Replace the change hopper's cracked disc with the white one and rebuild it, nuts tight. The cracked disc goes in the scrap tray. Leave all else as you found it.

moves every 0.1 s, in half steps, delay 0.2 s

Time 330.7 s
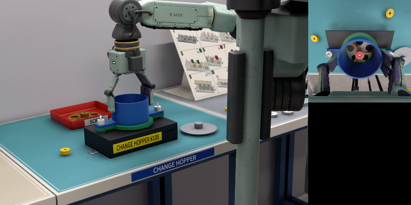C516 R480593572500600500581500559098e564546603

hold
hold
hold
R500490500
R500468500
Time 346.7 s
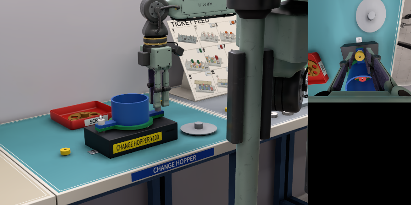C516 R499593585500600500555500417032e589533595

R500500500500380500500
R500500500500380500500
R500500500500380500500
R500500500500378500500e493522508
R500500500500382500500e498510503
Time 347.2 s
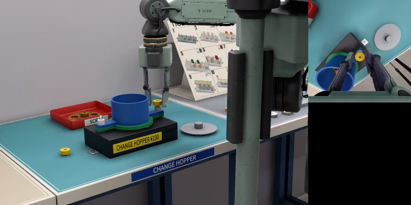C516 R499593585500600500600500509032e587546600

R500500500500380500500e501494498
R500502500500380500500
R500500500502380501500e501498498
R500500500500382500500e500500500
R500500500500382500500e501494498
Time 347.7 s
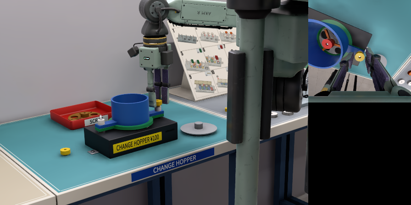C516 R499593585500600500535500594032e587547600

R500500500500382500500e500500500
R500500500500382500500e501494498
R500500500500380500500e500500500
R500500500500382500500e501496498
R500500500500380500500e499506502
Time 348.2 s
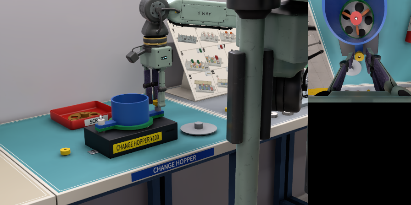C516 R499593585500600500431500572032e587546600

R500500500500380500500e500498500
R500500500500380500500e497502501
R500500500500378500500e499506502
R500500500500388500467e500500500
R500500500500432500500
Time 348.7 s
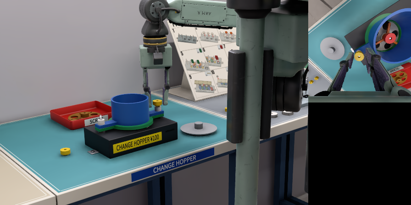C516 R499593585500600500405500468032e586547600

R500500500500474500500
R500500500
hold
hold
hold
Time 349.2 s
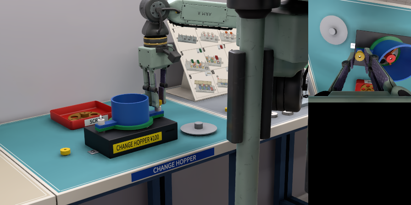C516 R499593585500600500426500433024e587547600

hold
R498500499500508500500
R498500499500550500500
R498500499500596500500
R498500499500616500500
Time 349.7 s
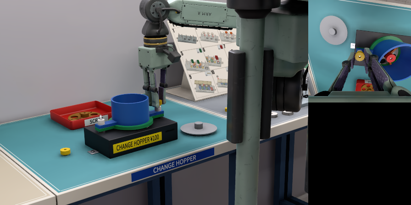C516 R499593585500600500421500438023e587546600

R498500499500620500500
R498500499500620500500e502474489
R498500499500620500500e501480491
R498500499500622500500e497494498
R497500501500622500500e497498501
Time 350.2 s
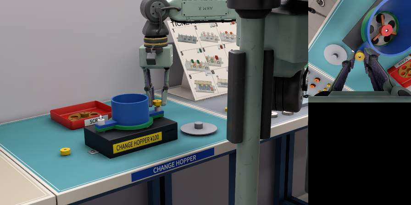C516 R499593585500600500408500539023e589537596

R497500501500620500500e497500501
R497500501500622500500e496504502
R497500501500624500500e497500501
R497500501500624500500e496504502
R497500501500622500500e499494497
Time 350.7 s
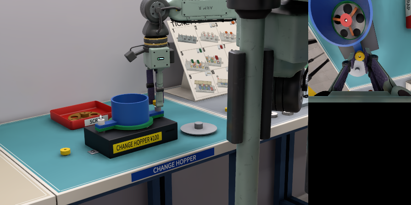C516 R499593585500600500495500600023e588537597

R497500501500620500500e498498499
R499500502500622500500e498496499
R499500502500620500500e499504502
R499500502500622500500e499504502
R499500502500622500500e500500500
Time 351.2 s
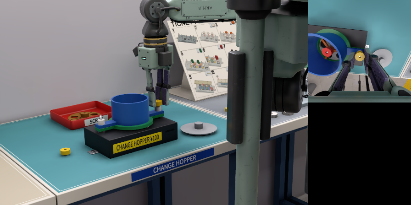C516 R499593585500600500588500548023e588537596

R499500502500620500500e499504502
R499500502500620500500e501496498
R500500500500620500500
R500500500500612500500e502456480
R500500500500570500500
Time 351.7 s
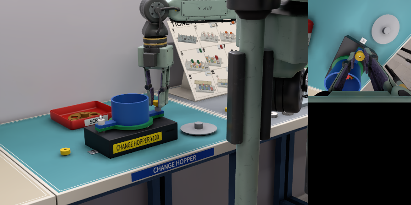C516 R499593585500600500581500441023e588534595

R500500500500526500500
hold
hold
R500500500500500500510
R500500500500500500508
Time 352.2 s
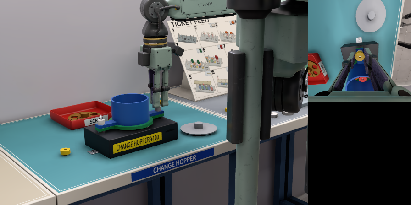C516 R499593585500600500549500413023e589531594

hold
hold
R500500500500492500500
R500500500500450500500
R500500500500404500500
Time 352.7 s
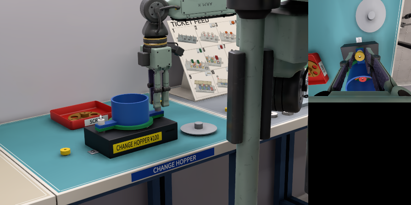C516 R499593585500600500549500413031e589531594

R500500500500384500500e493554524
R500500500500382500500
R500502500500382500500
R500500500501384498500
R500500500501380498500e491522508
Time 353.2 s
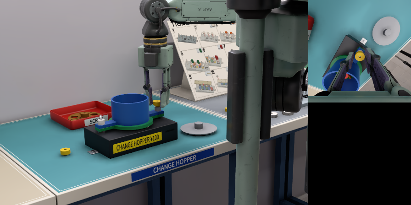C516 R499593585500600500599500486031e587543599

R500500500500382500500e500514504
R500500500500382500500e503498499
R500500500500382500500e500500500
R500500500500380500500e501496498
R500500500500382500500e500502500
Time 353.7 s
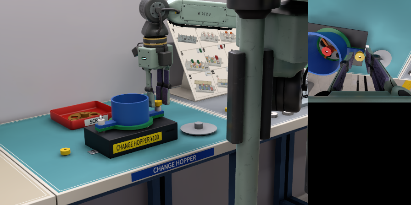C516 R499593585500600500555500583031e586547600

R500500500500380500500e501496498
R500500500500380500500e500500500
R500500500500382500500e499506502
R501500498500382500500e499506502
R500500500500380500500e500500500
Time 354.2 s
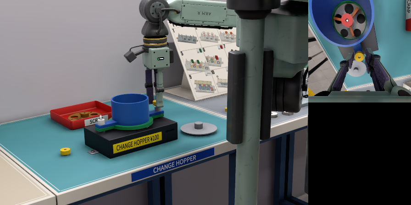C516 R499593585500600500449500586031e587547600

R500500500500382500500e498498499
R500500500501380498500e498496499
R500500500501378498500e500498500
R500500500500380500500e500500500
R500500500498388499468e503496499
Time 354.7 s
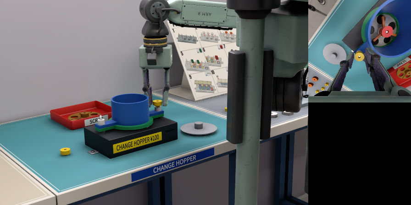C516 R499593585500600500400500491031e586547600

R500500500500430500500
R500500500500476500500
R500500500500496500500
hold
hold
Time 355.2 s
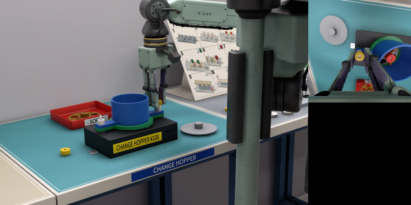C516 R499593585500600500426500433024e587547600

hold
hold
R498500499500508500500
R498500499500550500500
R498500499500594500500
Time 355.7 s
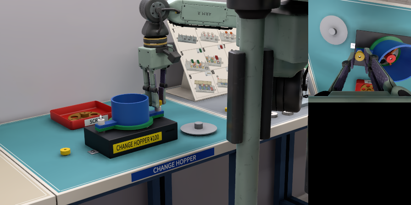C516 R499593585500600500426500433023e587547600

R498500499500616500500
R498500499500622500500
R498500499500622500500e503476490
R498500499500620500500e502492497
R498500499500620500500e500500500
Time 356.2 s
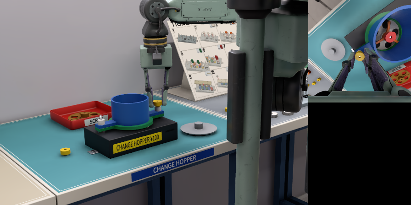C516 R499593585500600500402500518023e588537597

R498500499502622501500e501506503
R497500501500620500500e500498500
R497500501500618500500e500496500
R497500501502620501500e501494498
R497500501502622501500e499506502
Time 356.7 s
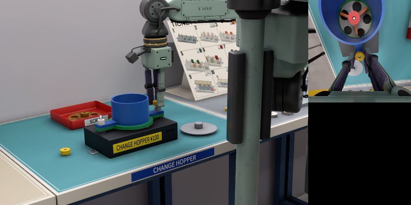C516 R499593585500600500473500596023e588537597

R497500501502618501500e500500500
R497500501502622501500e499502502
R499500502502622501500e502492497
R499500502502620501500e501498498
R499500502502622501500e500502500
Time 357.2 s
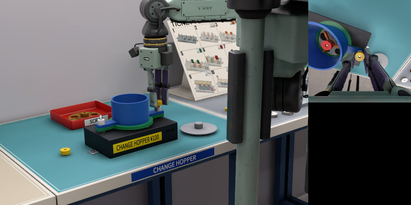C516 R499593585500600500575500566023e588537597

R499500502500620500500e496498500
R499500502500622500500e499504502
R500500500500618500500e497496498
R500500500500618500500
R500500500500610500500e501468487
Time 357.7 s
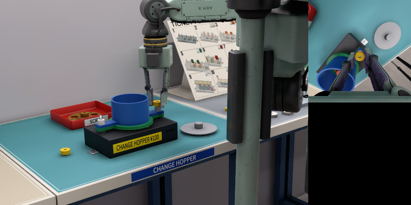C516 R499593585500600500592500460023e589537596

R500500500500572500500e496490495
R500500500500526500500
hold
hold
R500500500500500500510
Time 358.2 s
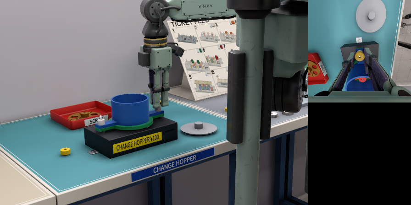C516 R499593585500600500549500413023e589533595

R500500500500500500508
hold
hold
R500500500500492500500
R500500500500452500500
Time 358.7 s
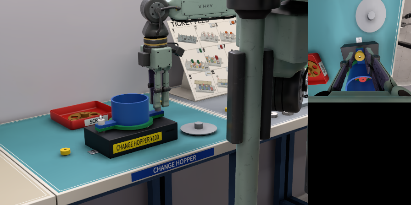C516 R499593585500600500549500413031e589533595

R498500499500410500500
R499500502501392498500e493548521
R500502500501388498500
R500502500500386500500
R500500500500388500500
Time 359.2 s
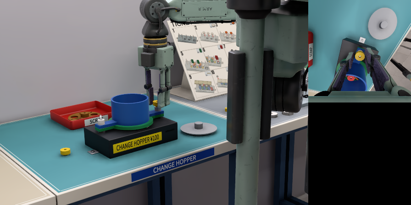C516 R499593585500600500592500462031e587543599

R500500500500386500500e497516505
R500500500500386500500e496508502
R500500500500386500500e499492497
R500500500500386500500
R500500500500386500500e501494498
